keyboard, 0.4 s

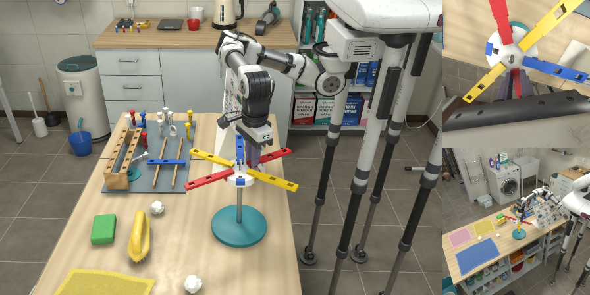R 80 637 868, -1 100 0, -48 0 88, 17. Base. Camera 1741, 0 57 82, 100 1 0

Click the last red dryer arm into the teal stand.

> f17 x17
